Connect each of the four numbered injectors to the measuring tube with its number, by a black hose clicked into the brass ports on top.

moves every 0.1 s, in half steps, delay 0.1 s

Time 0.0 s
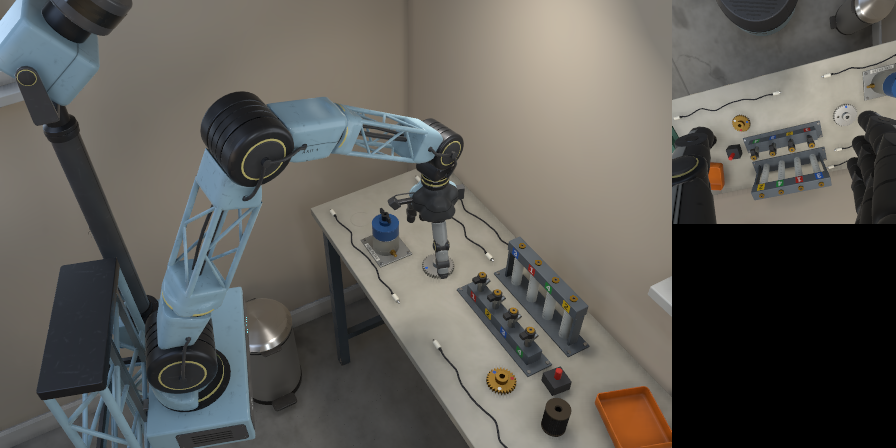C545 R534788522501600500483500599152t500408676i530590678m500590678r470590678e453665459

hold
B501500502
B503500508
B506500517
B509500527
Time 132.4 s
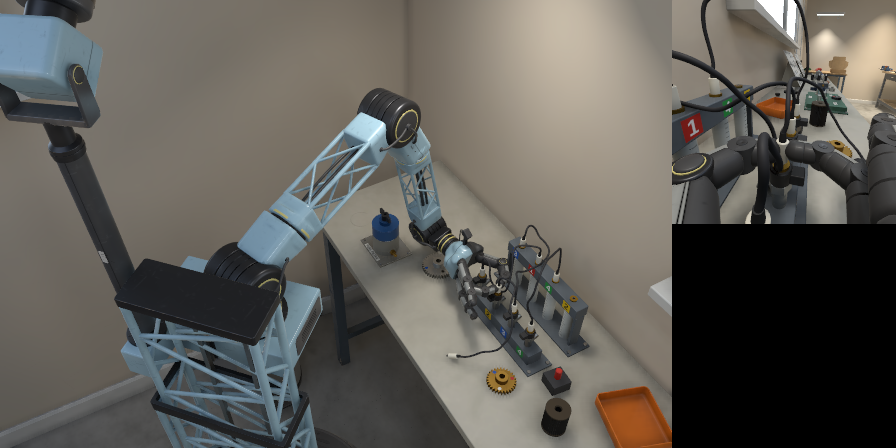C545 R580853539561506421421501439004t500484657i530603674m500511660r470594677e512739572

hold
R503520500497500503500
R503522500497500506500
hold
R503520503
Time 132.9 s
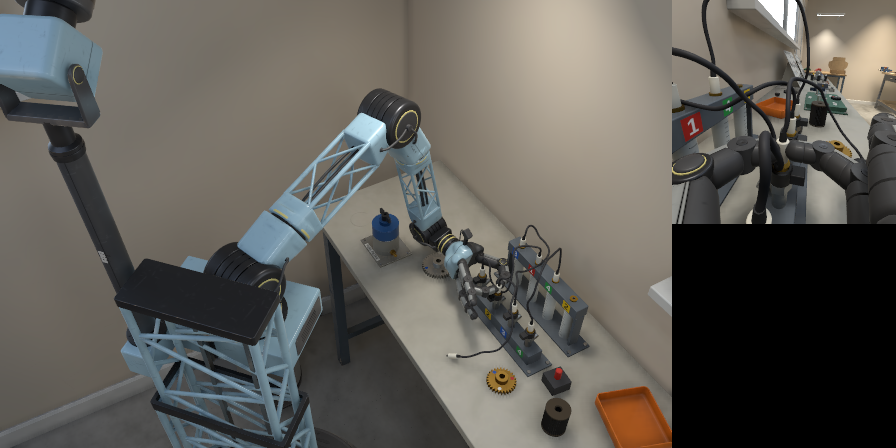C545 R580853539561506421421499439004t500484657i530603674m500512660r470594677e512739572

R500520503
hold
R499520501
R499520499
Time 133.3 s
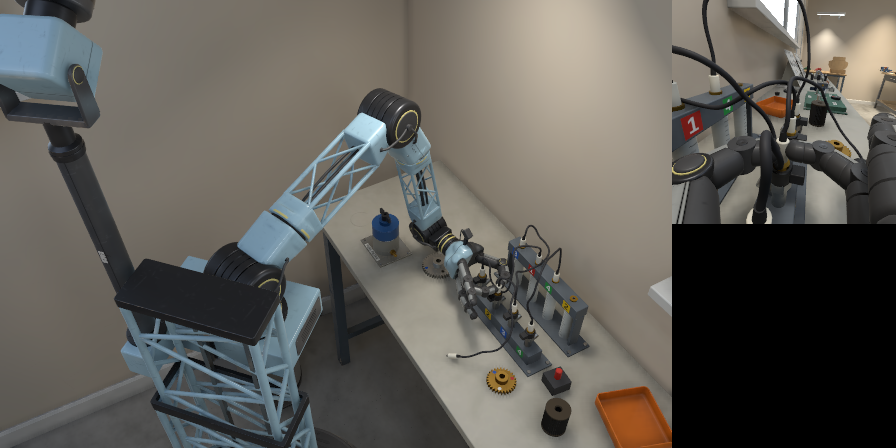C545 R580853539561506421421499439004t500484657i530603674m500512660r470594677e512739572

R500520500
hold
R501520501
hold
hold
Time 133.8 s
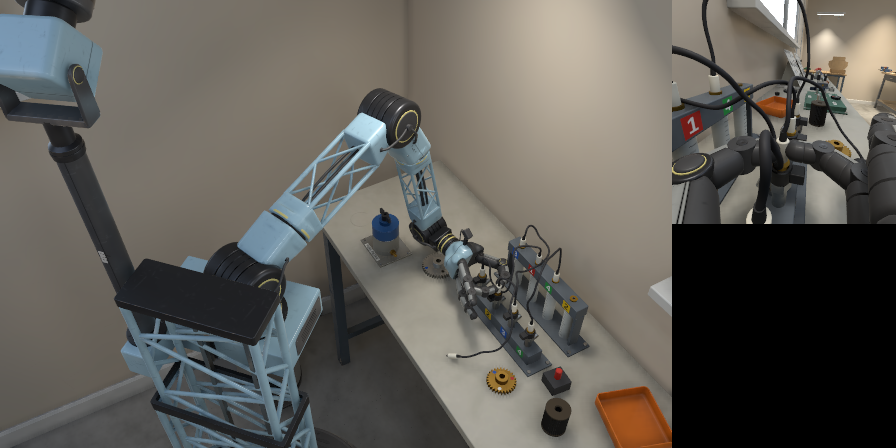C545 R580853539561506421421499439004t500484657i530603674m500511660r470594677e512739572

R503522500500500506500
R504524498500500508500
R506522500
R504520501t500522485m500464472
R501518501
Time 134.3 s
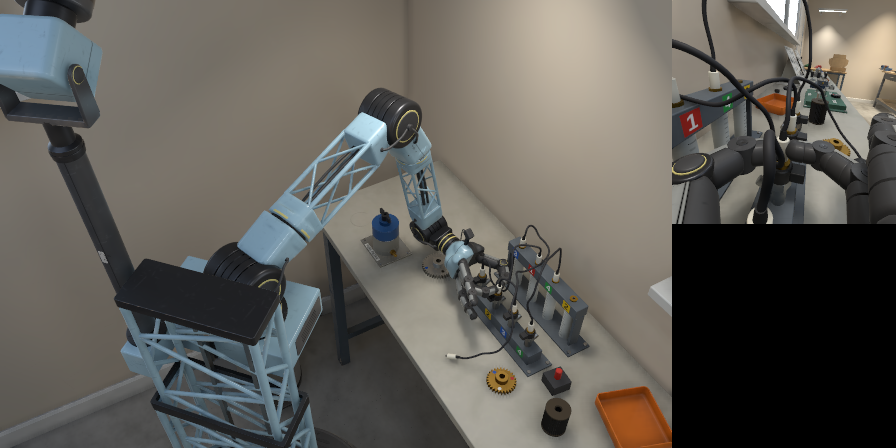C545 R580854539560509421421497439004t500484657i530603674m500512660r470594677e512738571

R499518501
hold
R500516497500500503500
hold
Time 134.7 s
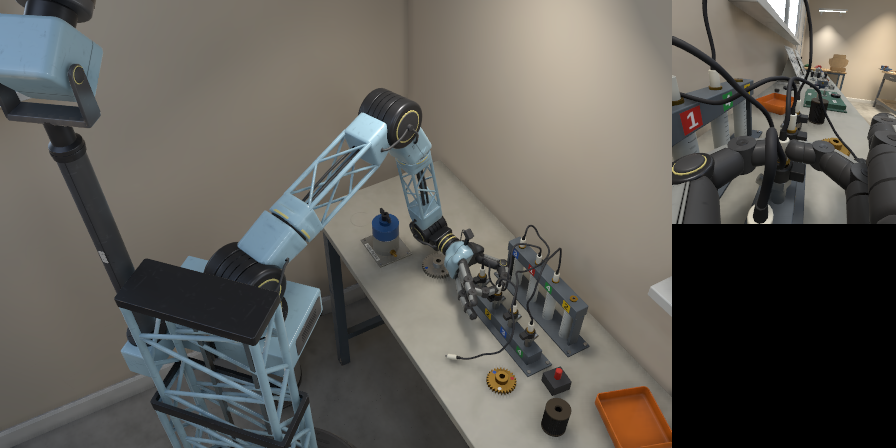C545 R580854539560508421421497439004t500484658i530603674m500512660r470594677e512738571

R501516499
hold
hold
R501516499502500504500
R501516499504500504500
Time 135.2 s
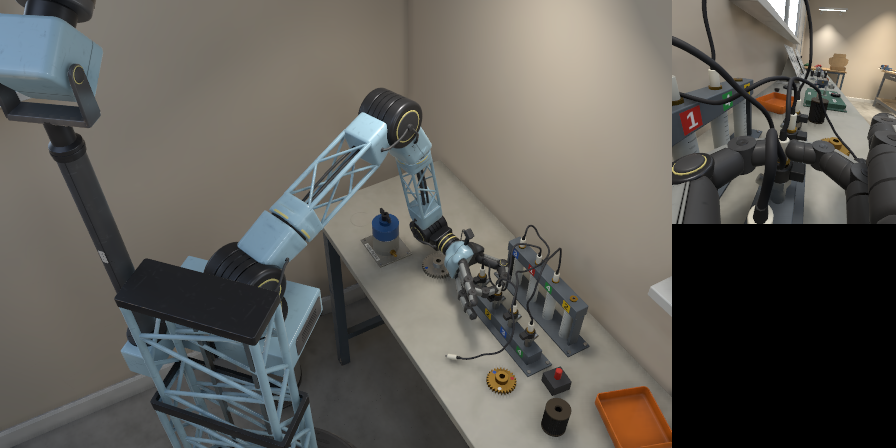C545 R580854539560509421421497439004t500484658i530603674m500512660r470594677e512738571

hold
hold
R501510499
R501504499
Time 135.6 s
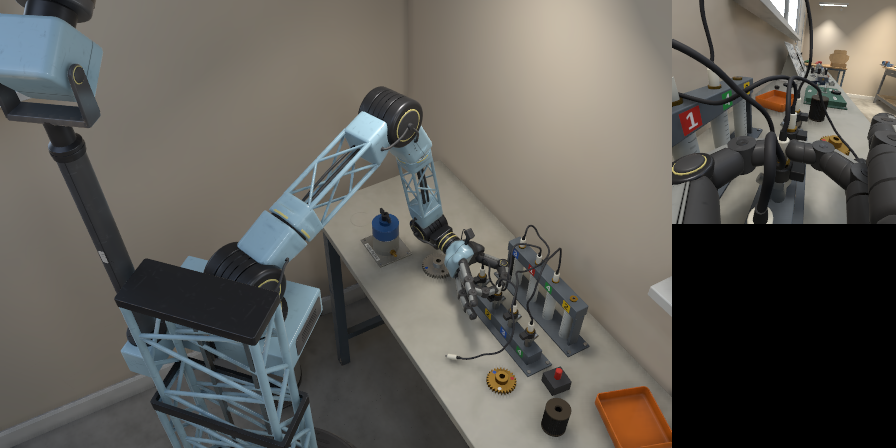C545 R580854539560511421421497439004t500484658i530603674m500512660r470594677e512737570

R501500499
R501496499
hold
hold
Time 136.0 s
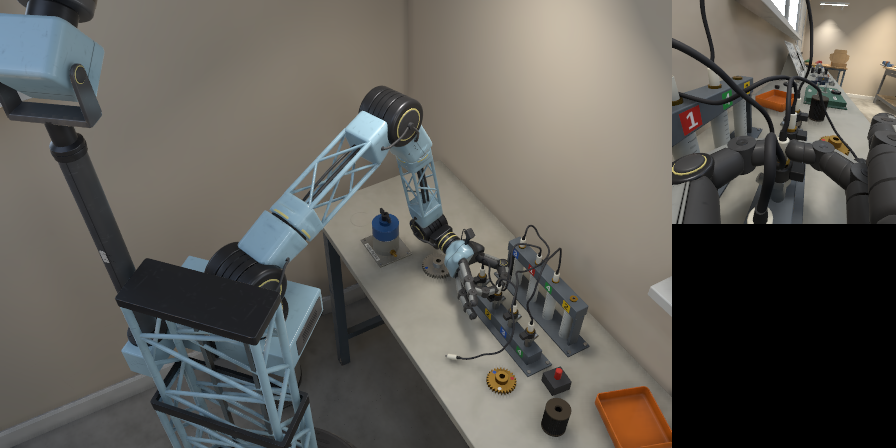C545 R580854539560512421421497439004t500484658i530603674m500512660r470594677e512736570

Rt500520486i500504498m500468475r500503498
Rt500509494i500513491m500484488r500515492
R501496499501500501500t500495500i500519486m500504497r500522487
Rt500489502i500514490m500512500r500526483
Rt500488502i500508494m500514501
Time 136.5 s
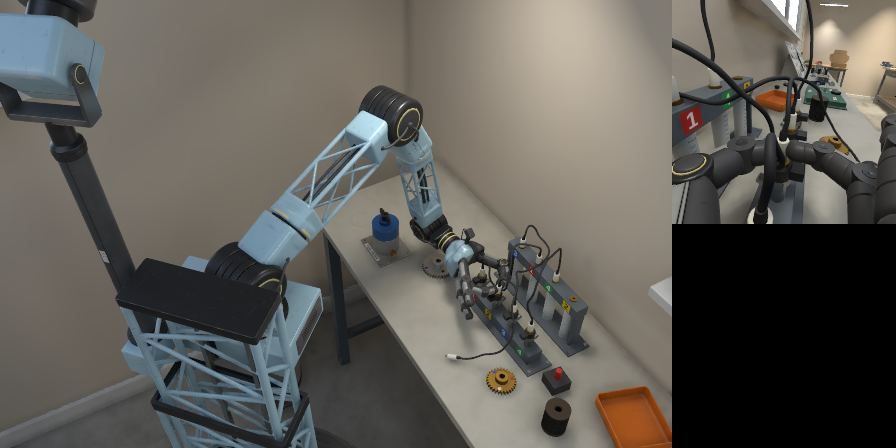C545 R580854539560512421421497439006t500483657i530614666m500512659r470607670e512736570

Rt500491500i500506495
Rt500497499m500504501r500503497
Rt500500499i500503497
Rm500499500
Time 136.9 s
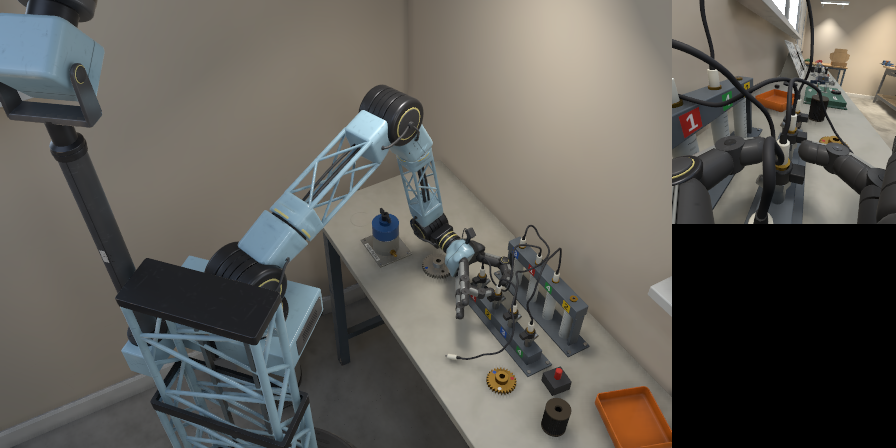C545 R580854539560512421421497439029t500473658i530623659m500525660r470624658e512735569

Ri500502498r500503497
Ri500504497
hold
R493494510i500502498
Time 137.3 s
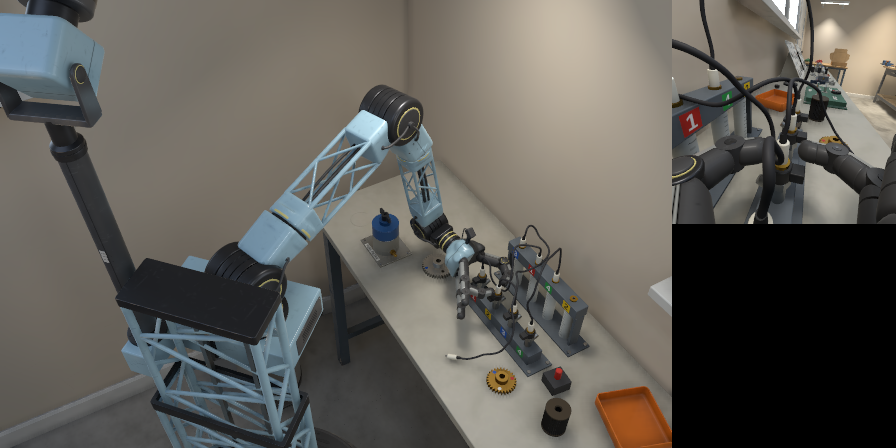C545 R580854539560512421421497439028t500473658i530623659m500524660r470622660e512735569

R481484526
R473472546
R472466564
R480466583
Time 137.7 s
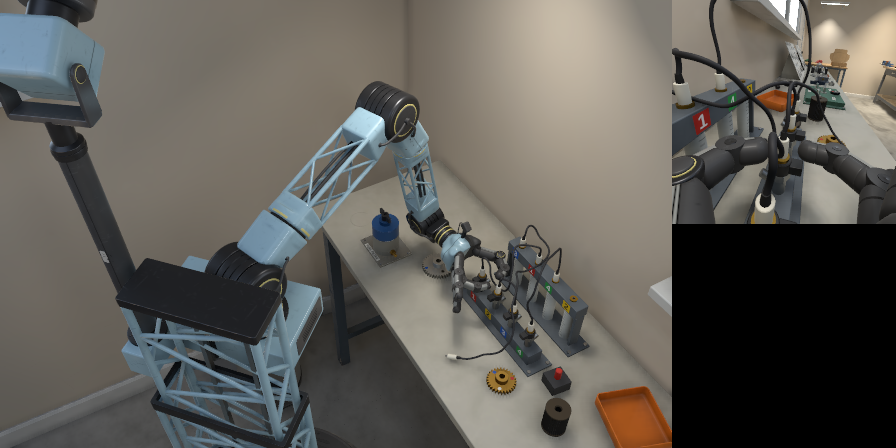C545 R577851544560512421421497439028t500473658i530625657m500524660r470622660e509733571

R484464598501498501500
R476464593509492508500e487462490
R458460565522486518500e510420443
R446458531529482525500e523394406
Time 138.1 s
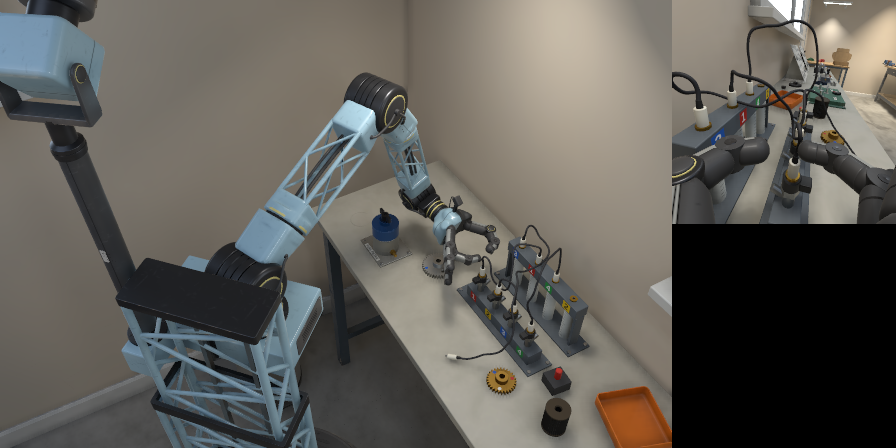C545 R572843562562516423422496437028t500473658i530625657m500524660r470622660e504728573

R440464493529482530500e510382396
R437474465528482535500e493382394
R433484437528484537500e484382389
R434492413528486540500e482388376
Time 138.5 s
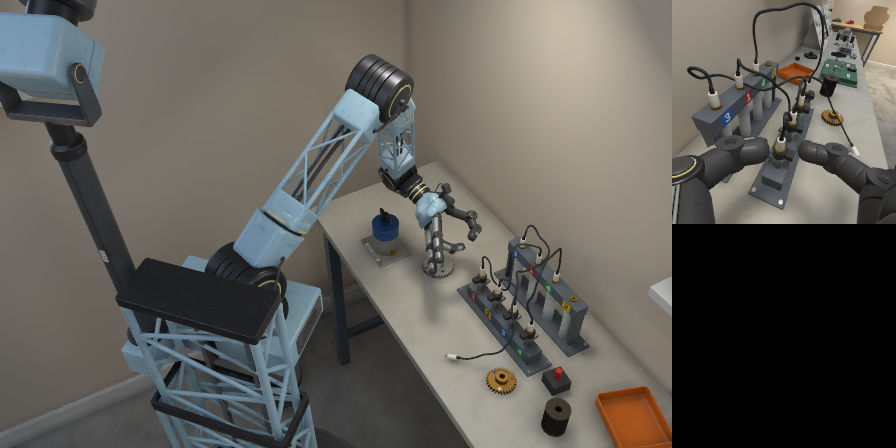C545 R560837564565542437432495427028t500473658i530625657m500524660r470622660e506706554

R441504397525490543500
R449514394524492545500
R456522395522492543500
R465528398524494542500
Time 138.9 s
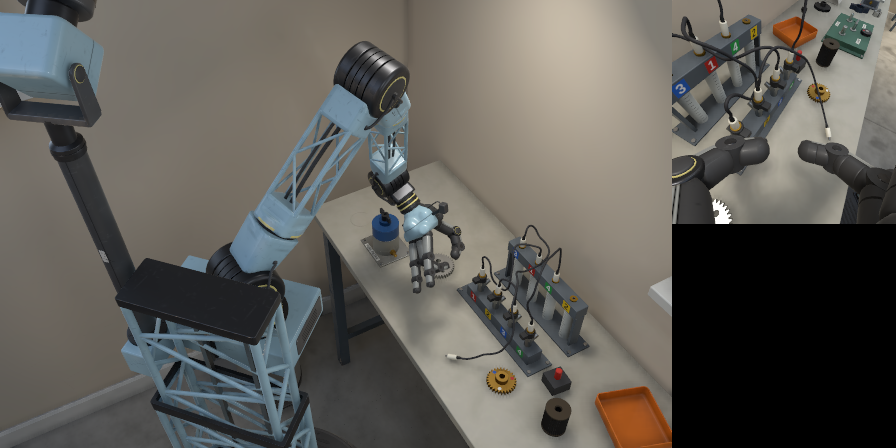C545 R548838546555569452441491420028t500473658i530625657m500524660r470622660e502686530

R472534402524496539500
R479538409522496538500e507478394
R485544414524494536500e517490398
R492548418526494533500e519498410
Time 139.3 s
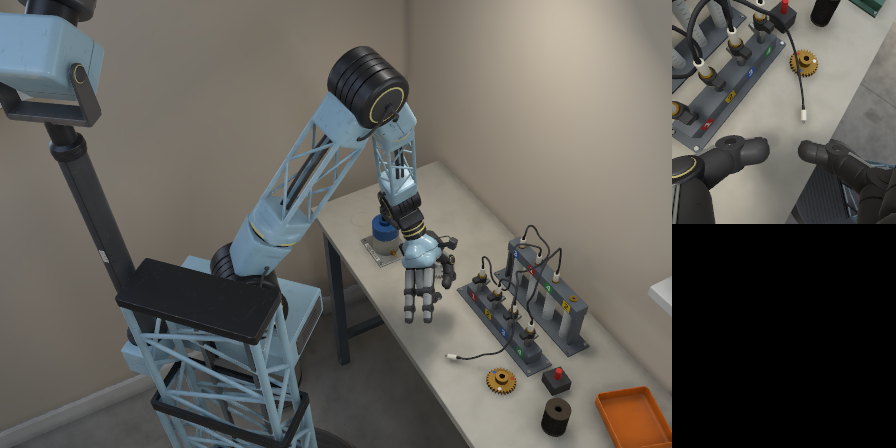C545 R542845526536587466448489415028t500473658i530625657m500524660r470622660e501677509

R499558425532492527500e529508417
R505566436535492522500
R512568456524494515500
R518564475
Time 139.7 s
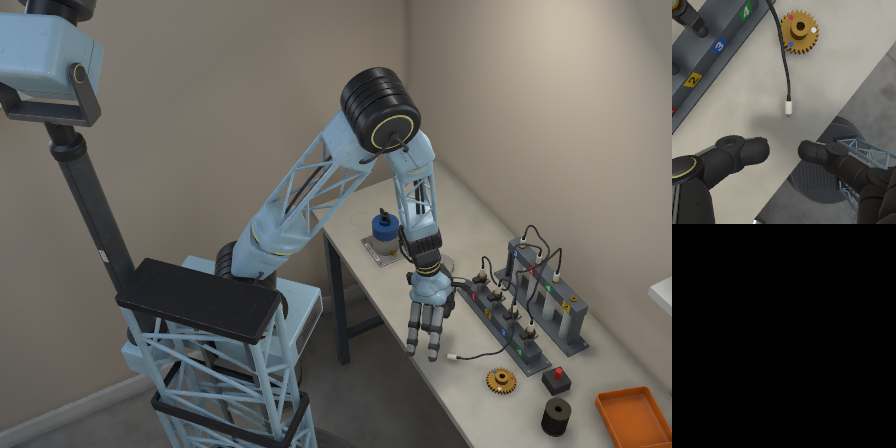C545 R541856512519597487454497411028t500473658i530625657m500524660r470622659e507679491

R511544494
R504518498500500500500
R500500497
hold
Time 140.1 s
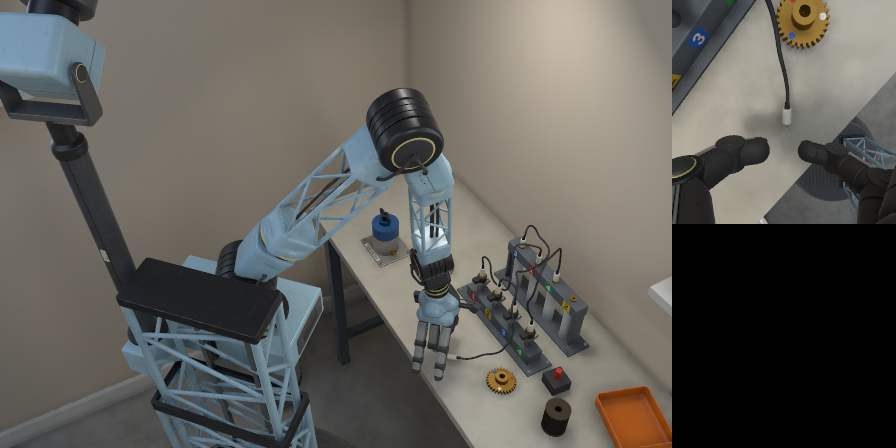C545 R544866509516598492456500410028t500473658i530625657m500524660r470622659e515686488

R501500501
R506508497500500506500e508508488
R510514493500502511500e519518477
R514520491500502517500e528528455
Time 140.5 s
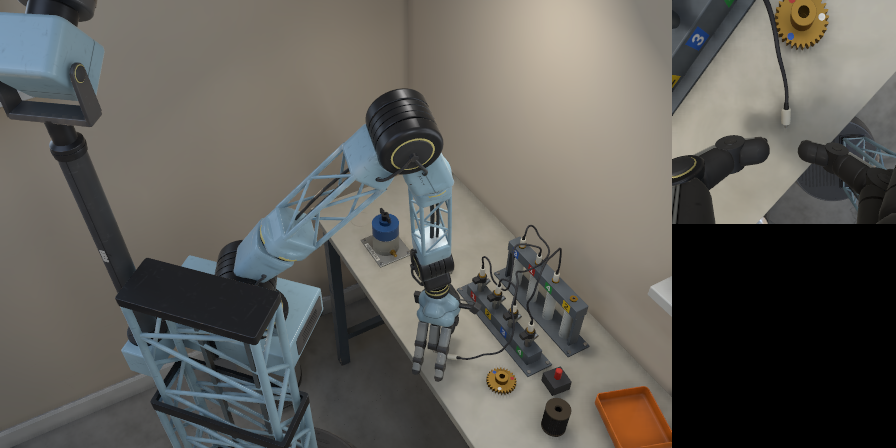C545 R544866508515599492456499410028t500473658i530625657m500524660r470622659e516687487

R515522493502502518500
R514522494502500518500
R513526493503500517500
R514544491503502517500
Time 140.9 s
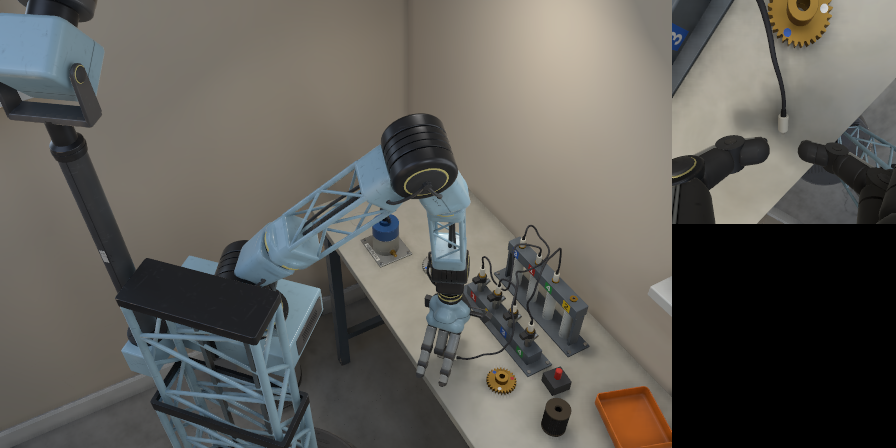C545 R547870507503600492455494411028t500473658i530625657m500524660r470622659e522694476

R514558488502502516500
R510554490
R505538494500500503500
R501518499
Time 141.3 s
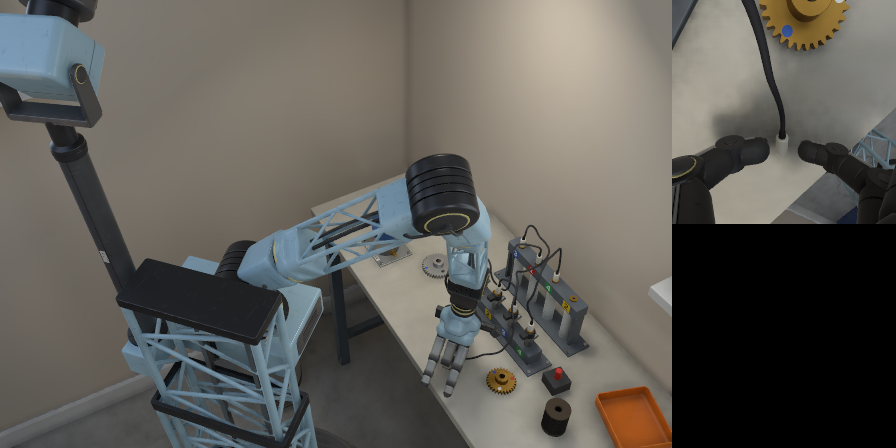C545 R549880505492599493455490411028t500473658i530625657m500524660r470622659e531706467

hold
hold
hold
hold
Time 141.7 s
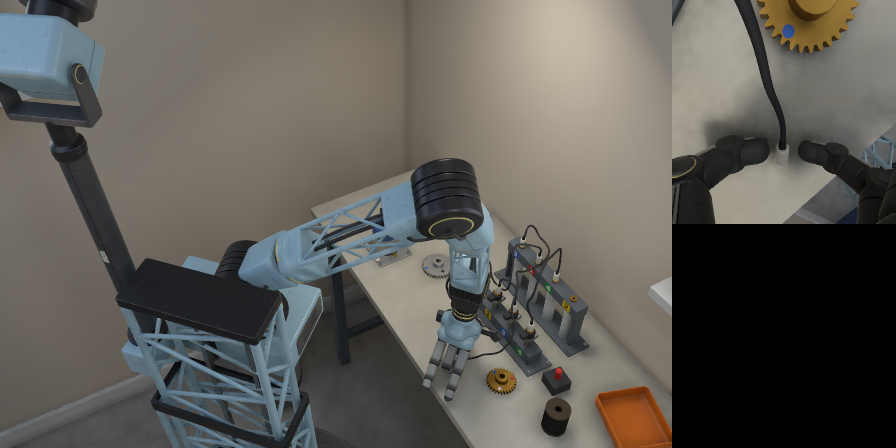C545 R549883504492599493455490411028t500473658i530625657m500524660r470622659e532708467

R500498500m500499500r500503497
R500496500t500504500m500496500
Rt500505500m500495500
Rm500495500r500503497
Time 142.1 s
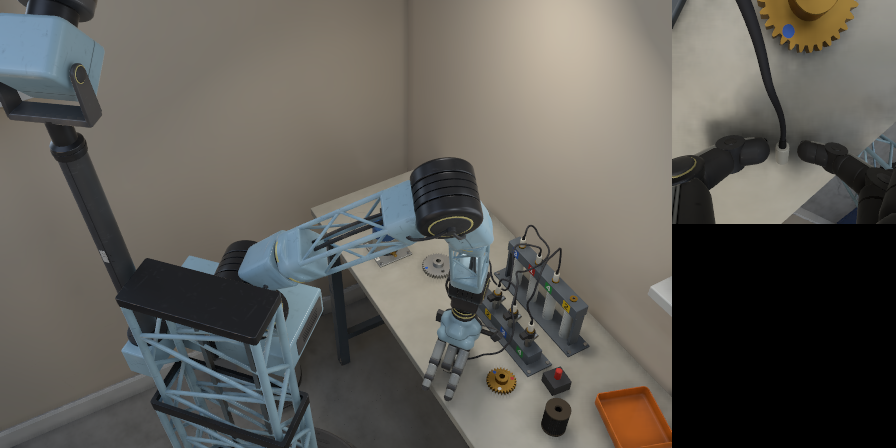C545 R549882504492599493455490411026t500474658i530625657m500523660r470622660e532708467

Rt500504500m500495500
Rm500495500
Rt500503500m500495500
Rt500504500m500495500
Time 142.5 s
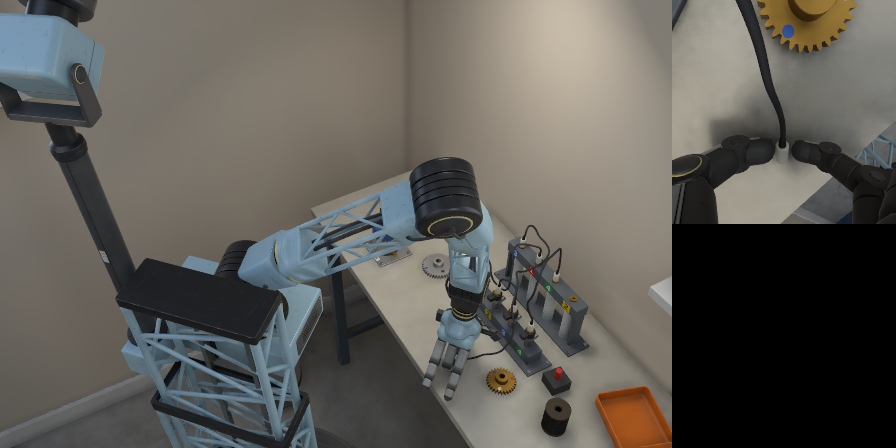C545 R549882504492599493455490411015t500479658i530625657m500517660r470621661e532708467

R500496500t500504500m500495500
R500490500t500502499i500499501m500496498
R500476500t500508495i500494505m500486491r500501499
R499462501t500514491i500493506m500477484r500497502
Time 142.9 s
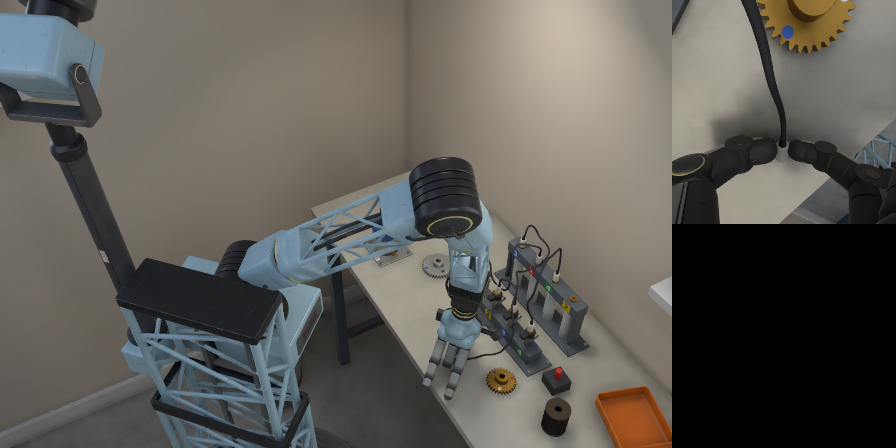C545 R549881504492599493455490411009t500481659i530625657m500514661r470621661e532707467

R500448503t500515490i500492506m500475482r500494505
R499446501t500516490i500492506m500474483r500493505
R500464500t500516491i500492506r500495503
Ri500492505r500496503
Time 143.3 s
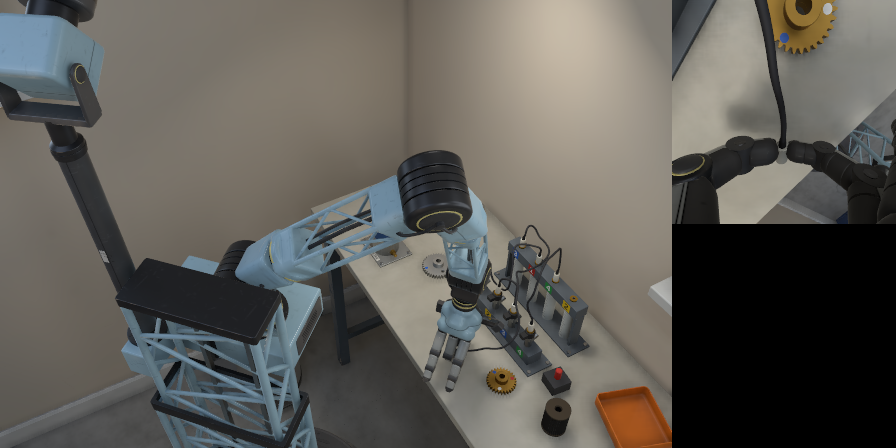C545 R549872505493599493455491411006t500483657i530616664m500512659r470613667e526700464

Ri500492505r500493504
Ri500492505
R500494500501500499500i500492505r500497502
R504462501510498490500i500492505r500495502
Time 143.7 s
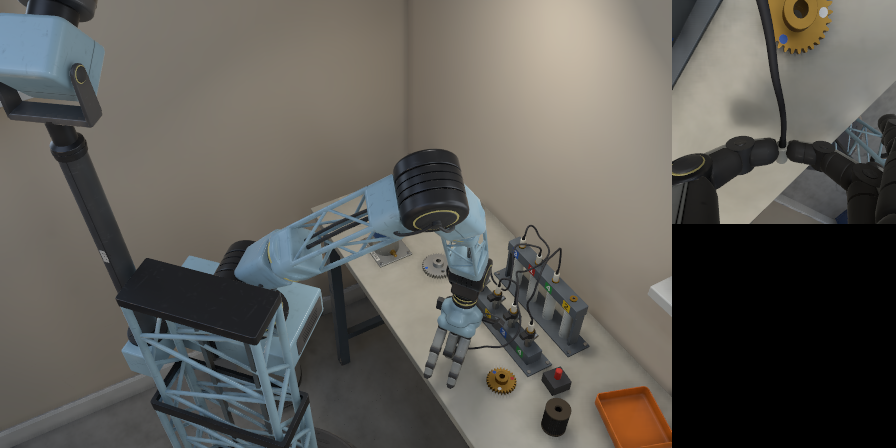C545 R549870504492599493455490411006t500483657i530606671m500512659r470605672e525699463

R510424504521496478500
R521396506525492468500
R534390510524490463500r500495502
R550390517522488460500r500495502
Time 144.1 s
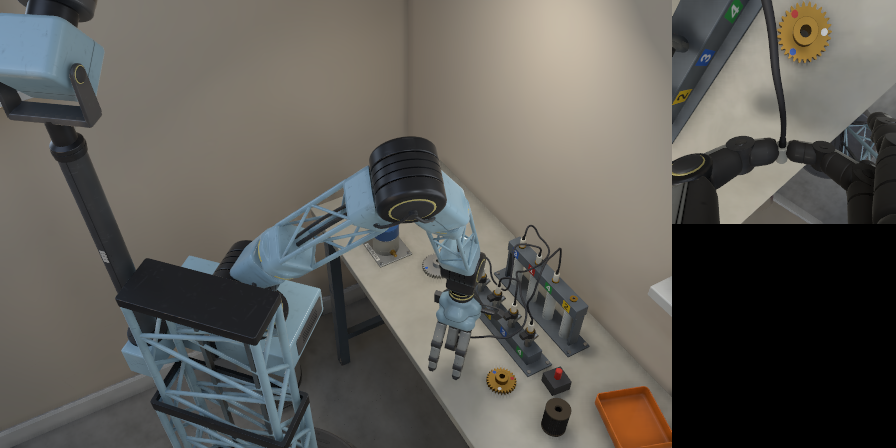C545 R552857505506600504457506410006t500483657i530599675m500512659r470600674e512687459

R559390520517484458500
R557396518513484460500
R551410518509486467500
R549422518506488473500e440458570
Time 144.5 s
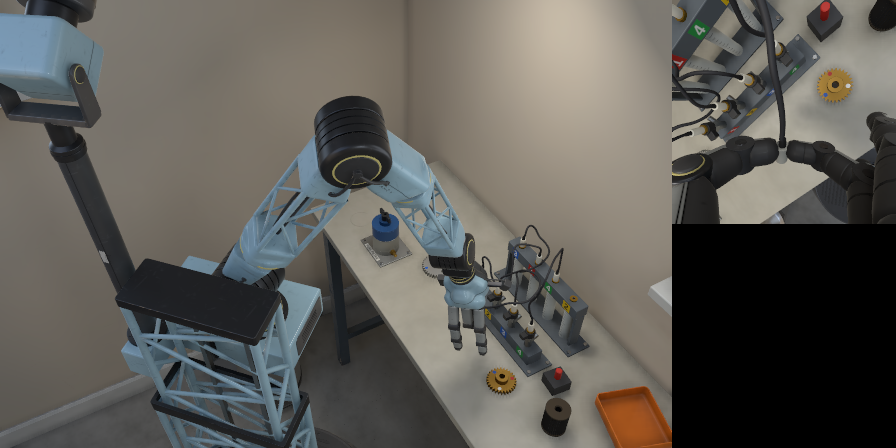C545 R563835509532593518472527408006t500483657i530598675m500512659r470595676e492671466

R557422515503486470500e448468561
R567412519502482466500e451472558
R578406525500480462500e458480551
R587406527499478460500e472486545
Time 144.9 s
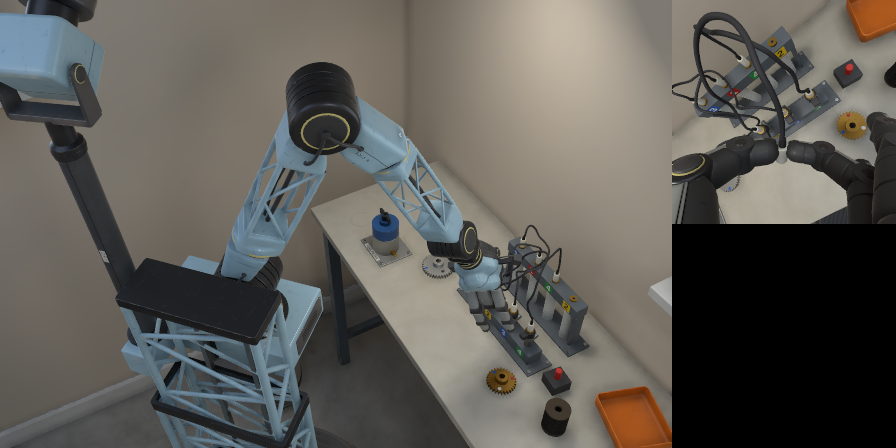C545 R575819513548584525488535407006t500483657i530598675m500512659r470595676e480664478

R597416528496478460500e494498536
R606428531495478459500e516506532
R613444532493476458500e542518529
R620464533490474458500e566530529
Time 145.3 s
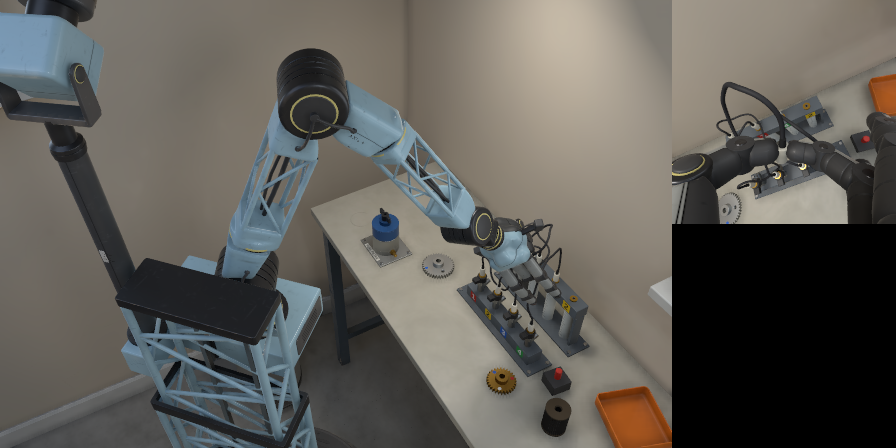C545 R594801520565569533513532406006t500483657i530598675m500512659r470595676e478663485

R620488531490472458500e587544527
R610520527489472459500e605560525
R595548519489474459500e615574521
R571574507491476463500
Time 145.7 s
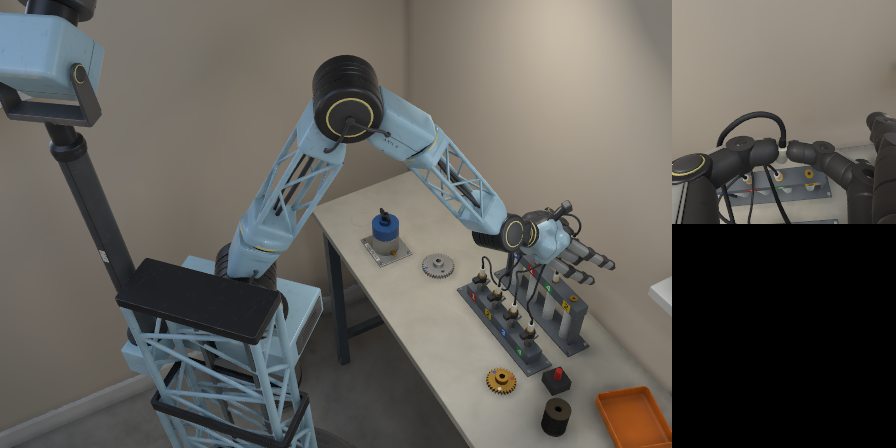C545 R618796526574552542539518410006t500483657i530598675m500512659r470595676e494671490

R547596494492476468500
R519604485492482476500e601586486
R494604483497490486500e580574482
R477596481e562562487
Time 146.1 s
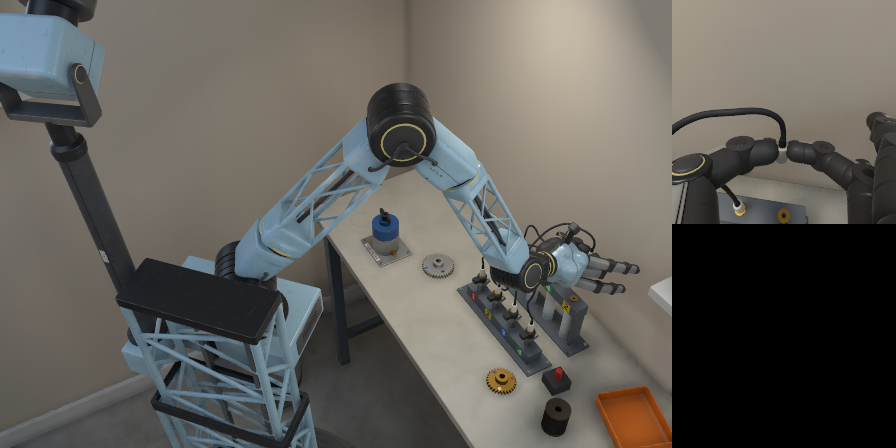C545 R629813527576538552556501417006t500483657i530598675m500512659r470595676e516687491

R473592482e554558496
R480572486e540546496
R488540492e521526498
R496510499e506508500
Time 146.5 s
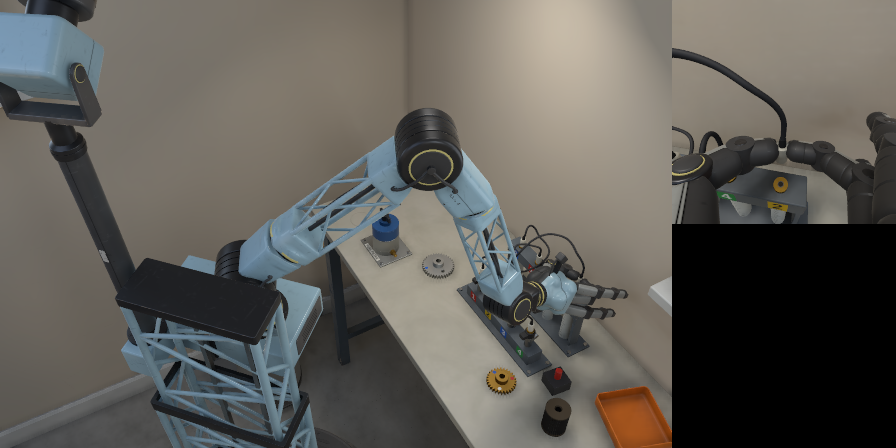C545 R625831523576536553557500418006t500483657i530598675m500512659r470595676e527699489

Re500500503
hold
hold
R497502500
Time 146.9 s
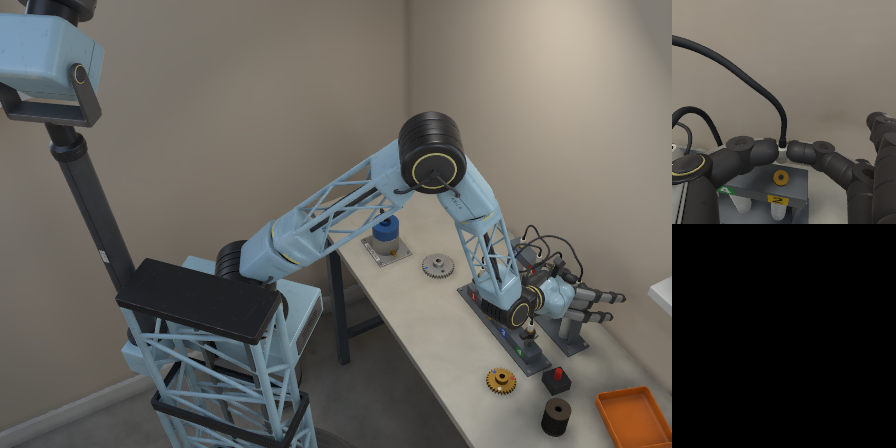C545 R625832523577536553557500418006t500483657i530598675m500512659r470595676e528700490

R497516497t500521487m500468476
R497532494t500522486m500466474
R497532494
R497524497
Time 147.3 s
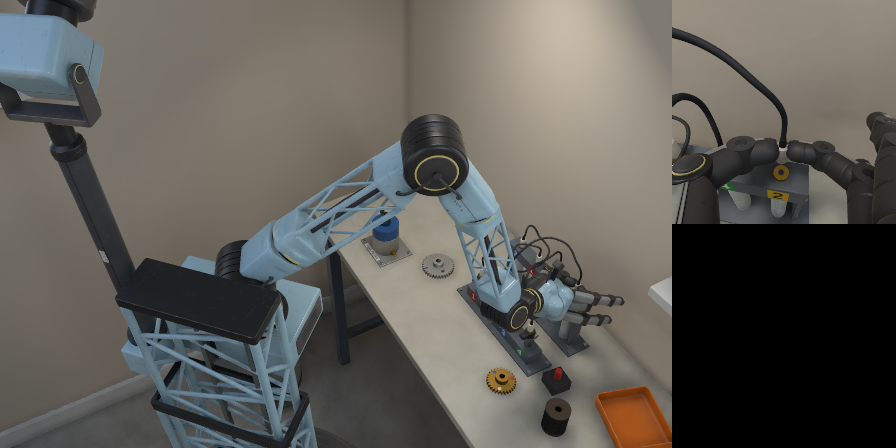C545 R624835522577536553557500418005t500483657i530598675m500512659r470595676e530702490

R499518499
R501518501
R501514501
hold
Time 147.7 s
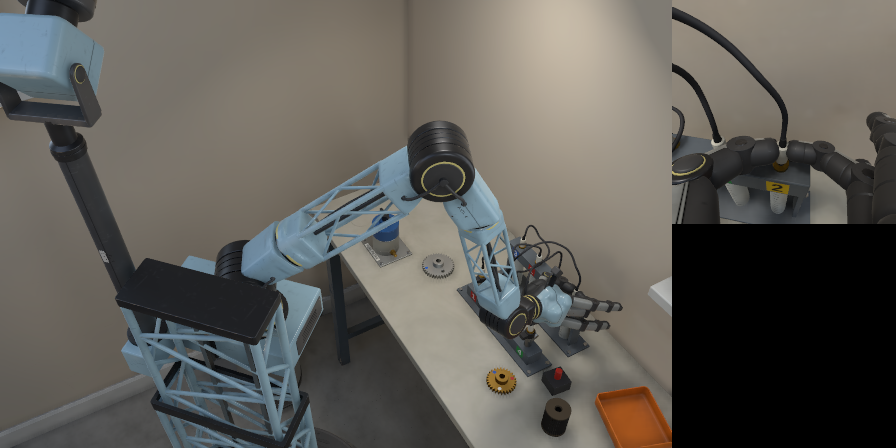C545 R624839522577536553557500418005t500483657i530598675m500512659r470595676e532705490

hold
hold
R500512500500500497500
R500518500500500494500
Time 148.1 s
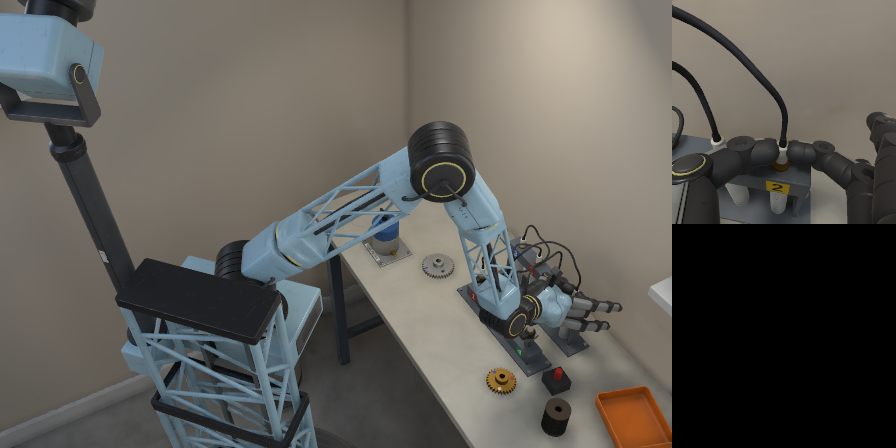C545 R624839522577536553557500418005t500483657i530598675m500512659r470595676e532706490

R500524500
R500524500
R500524500
hold
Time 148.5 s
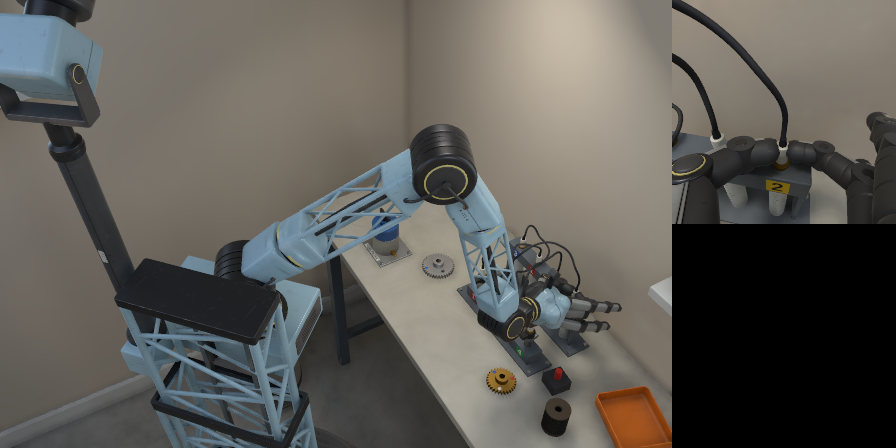C545 R624840522578534553557498418005t500483657i530598675m500512659r470595676e534708490

hold
hold
hold
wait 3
R500510500e504506493
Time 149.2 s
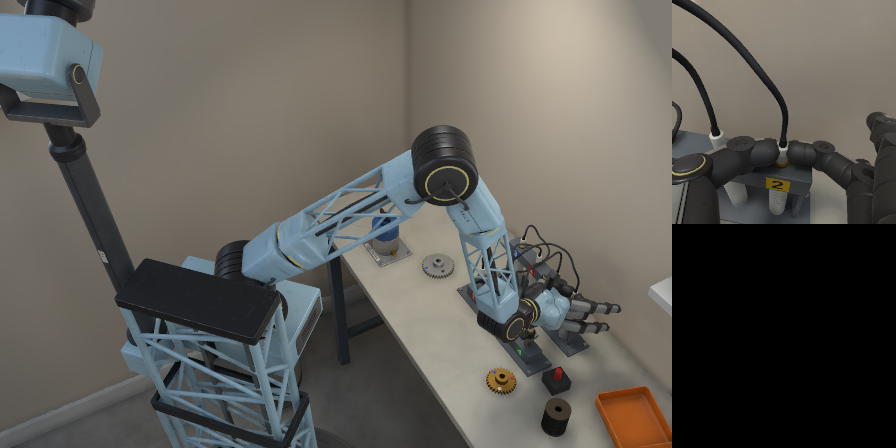C545 R624841522578534553557498418005t500483657i530598675m500512659r470595676e534708490

R500504500
R499500499
R499498499
hold
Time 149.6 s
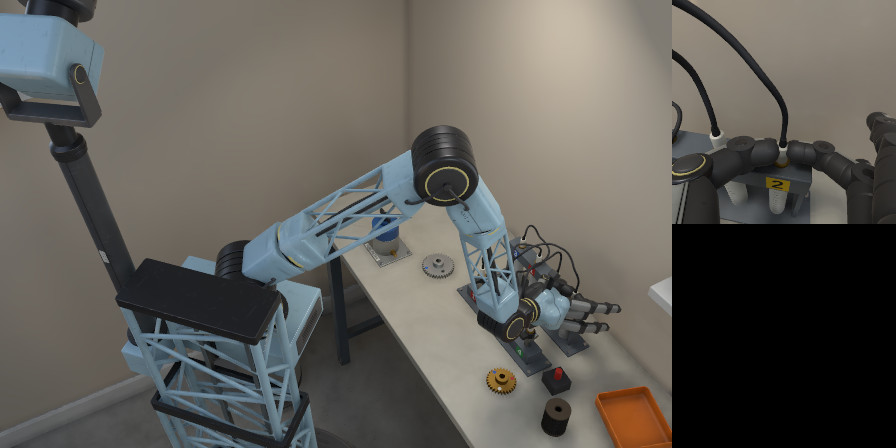C545 R624841522577534553557498418005t500483657i530598675m500512660r470595676e534708489

hold
Rt500512493m500480488
Rt500500499m500499500
R500498500t500499500m500499500
Rm500500499
Rt500500499m500500499
Rt500499499m500500499
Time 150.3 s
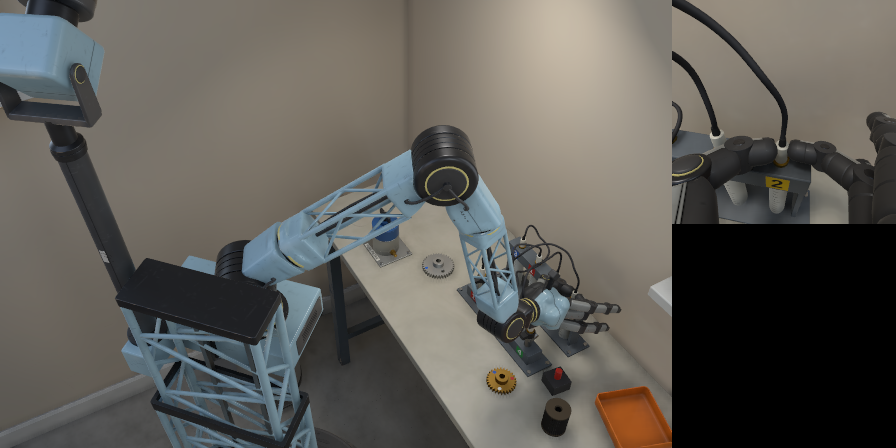C545 R624841522578534553557498418010t500481657i530598675m500514660r470595676e534707489

Rt500496500i500502499m500504500r500502499
Rt500491501i500514492m500510500r500514493
Rt500490501i500515491m500512500r500520489
Rt500494501i500513491m500507500r500519488
Rt500499500i500509493r500515489
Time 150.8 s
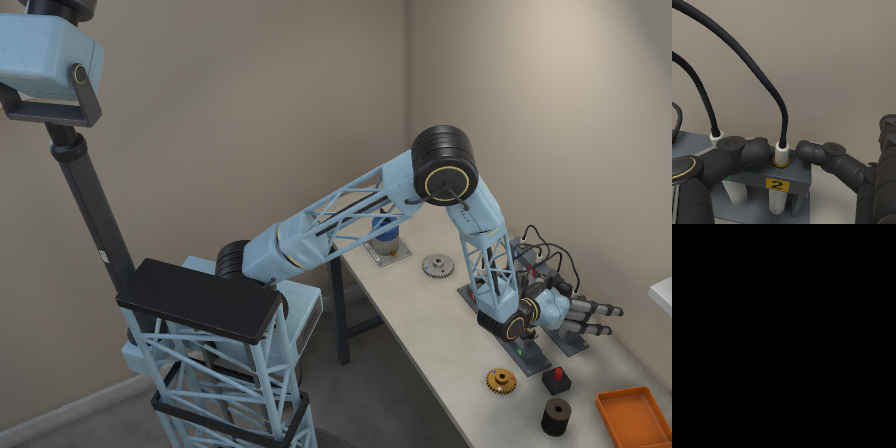C545 R624841522578534553557498418027t500473658i530611668m500524660r470611668e534707489

Ri500510492r500511492
Rt500502500i500510492
R499500499i500507494r500503497
R488494492
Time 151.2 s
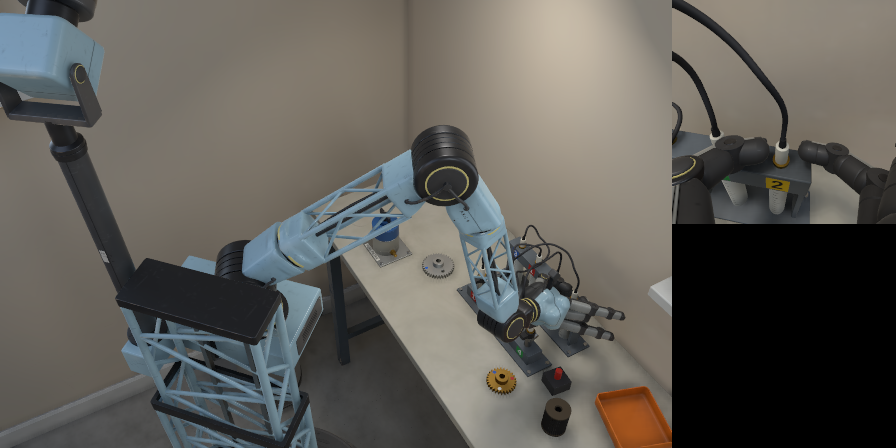C545 R624841522578534553557498418028t500473658i530622659m500525660r470623658e534707489

R473484480r500503497
R466470460i500501499r500503497
R470462439r500503497
R477456423r500503497
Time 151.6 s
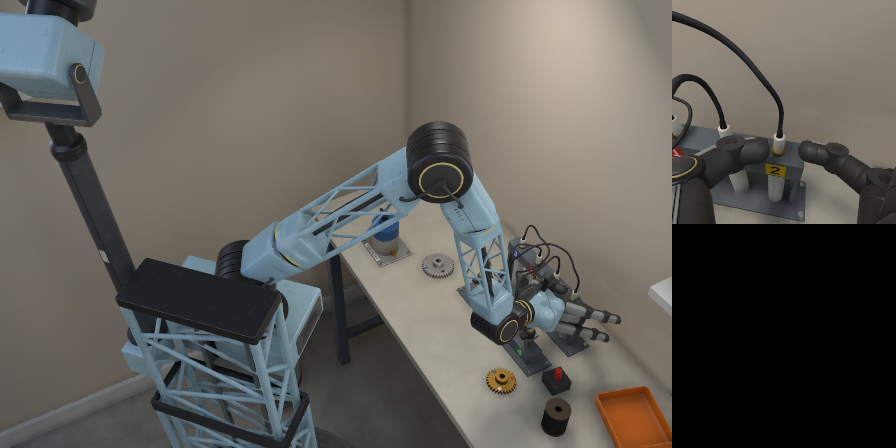C545 R619837517578534553557498418027t500474658i530624657m500525660r470621661e531704487

R481450413r500503497
R464452410500498500500r500503497e465460444
R436464420501498499500
R409482436504496496500r500503497
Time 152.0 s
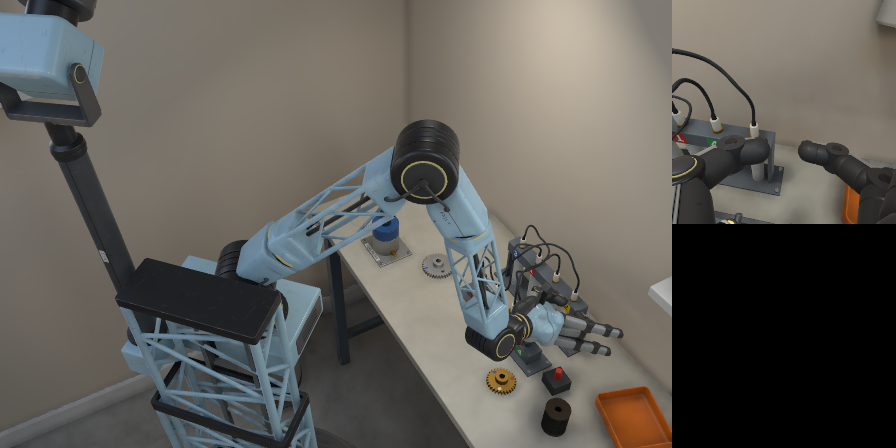C545 R613827499578533553557498418027t500474658i530624657m500525660r470618662e525696479

R390494454505496494500r500503497
R377502464505494494500r500503497
R373506471508494494500
R379516488508494494500r500505496e513524452
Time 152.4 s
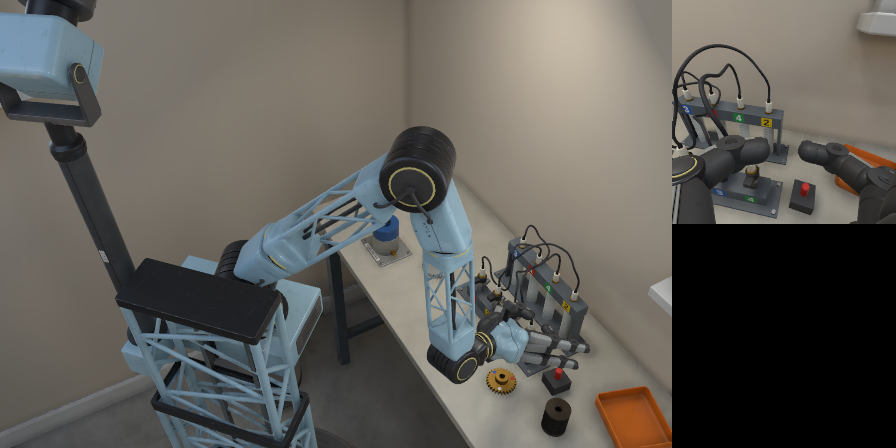C545 R590826489578529556559498419027t500474658i530624657m500525660r470616664e521693470

R390532520508494491500r500506495e534550458
R412548555510494490500r500505496
R441560582510492490500r500505496
R462564596508492491500r500505496
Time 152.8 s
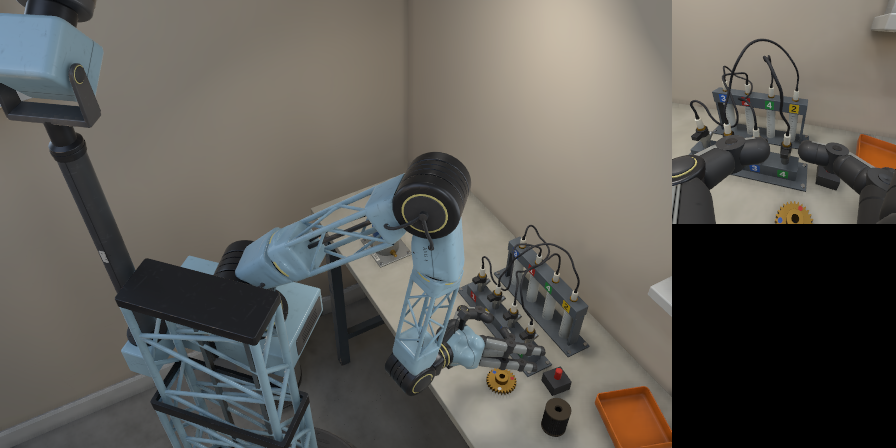C545 R569833495578521559561499421027t500474658i530624657m500525660r470619662e526701462

R467566601508494491500r500505496
R467564601508494491500
R469566600510494493500e562618525
R475550578507494496500e540592507
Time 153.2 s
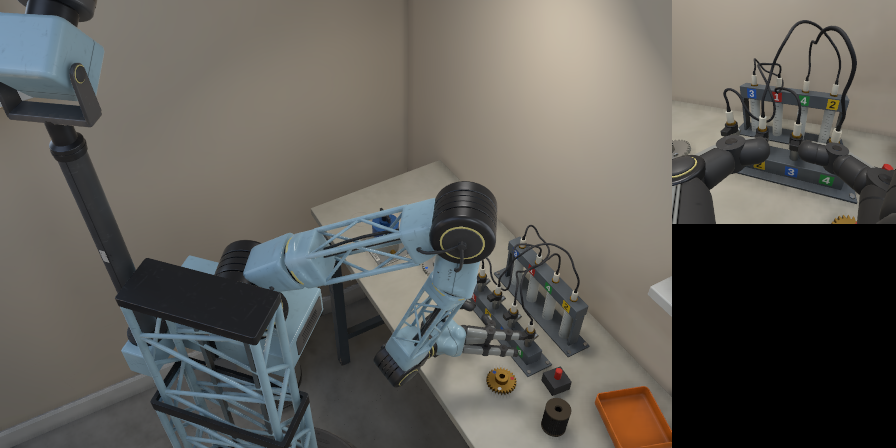C545 R563845515576513564564499423027t500474658i530624657m500525660r470623658e541723467

R487526540503498497500r500502498e518548495
hold
hold
hold
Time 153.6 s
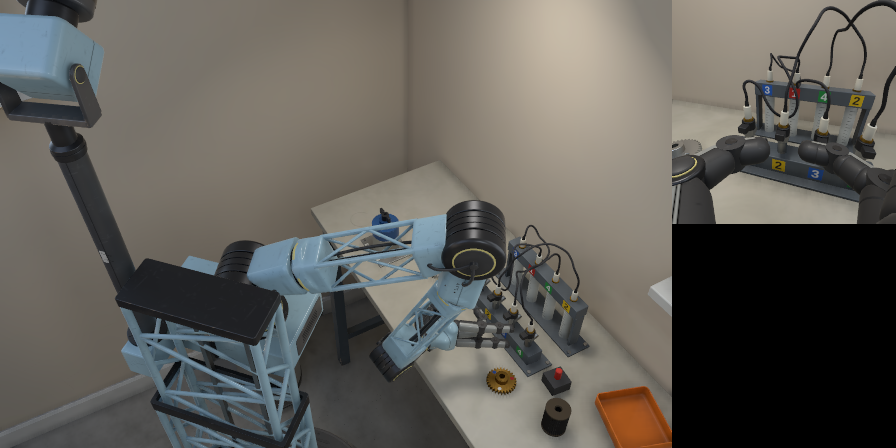C545 R560850523576510565565500424027t500474658i530624657m500525660r470623659e547735468

Rr500503497
hold
hold
hold
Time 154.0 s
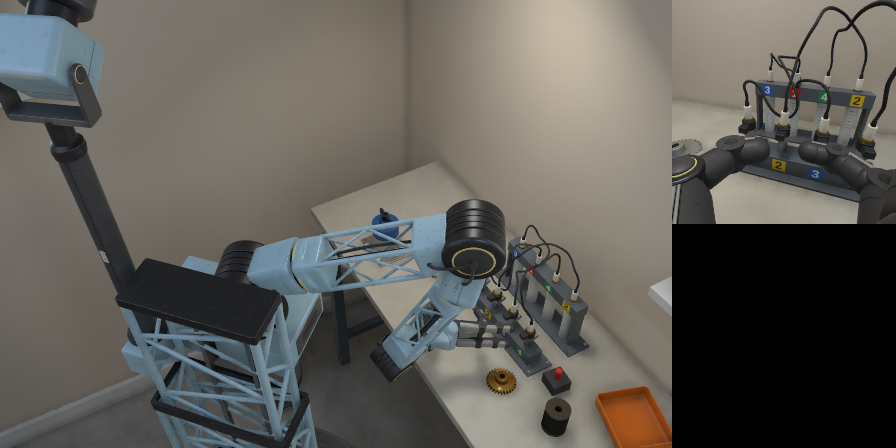C545 R560850523575510565565500424027t500474658i530624657m500525660r470623659e547735468

hold
hold
hold
hold
